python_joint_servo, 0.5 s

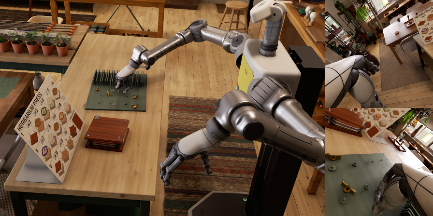R joints 43 74 -62 97 77 -34 3, 658 -420 25, 1 0 -100, 86 52 0, 4, tips 17 37 122, 18 67 124, 7 47 73, -11 44 65. L joints 127 130 -102 99 -87 80 -172, 403 614 409, 0 0 -100, -97 -26 0, 104, tips 9 10 133, 25 -112 135, 6 -113 135, -11 -113 131. Torso joints 727. Base. Camera 507 1358 1107, -3 -83 -55, -100 0 6
right.servo_j([0.754, 1.287, -1.079, 1.691, 1.344, -0.585, 0.048])
right.gripper.move(0.004)
right.move_thumb(0.017, 0.037, 0.122)
right.move_index(0.018, 0.067, 0.124)
right.move_middle(0.007, 0.047, 0.073)
right.move_ring(-0.011, 0.044, 0.065)
left.servo_j([2.215, 2.273, -1.785, 1.727, -1.522, 1.401, -3.008])
left.gripper.move(0.104)
left.move_thumb(0.009, 0.010, 0.133)
left.move_index(0.025, -0.112, 0.135)
left.move_middle(0.006, -0.113, 0.135)
left.move_ring(-0.011, -0.113, 0.131)
torso.move(0.727)
base.move(0.000, 0.000, 0.000)

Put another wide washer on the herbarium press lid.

right.servo_j([0.789, 1.315, -1.098, 1.714, 1.370, -0.594, 0.056])
right.gripper.move(0.000)
right.move_thumb(0.017, 0.042, 0.120)
right.move_index(0.019, 0.062, 0.122)
right.move_middle(0.007, 0.048, 0.070)
right.move_ring(-0.011, 0.045, 0.062)
